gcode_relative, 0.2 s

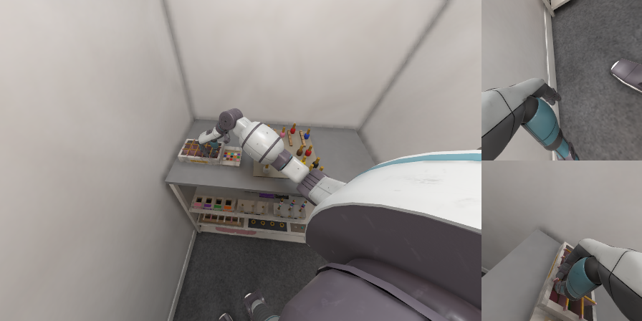R 698 -213 919, 4 1 -100, 64 77 3, 4, tips 21 46 153, 30 69 155, 6 71 155. L 77 366 272, -48 25 -84, -85 9 51, 119, tips 22 14 152, 30 -130 154, 6 -130 154. Base. Head -32 49. Camera 103 -41 1540, 56 -35 -75, -52 -85 0

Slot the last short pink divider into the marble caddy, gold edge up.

T1 G91 G1 X-0.1 Y-0.1 Z13.7 A0.0 B0.0 C0.0 S12.8
T1 M100 (thumb) 0.0 -4.4 0.3
T1 M100 (index) 0.2 4.4 0.1
T1 M100 (middle) 0.0 3.6 0.0
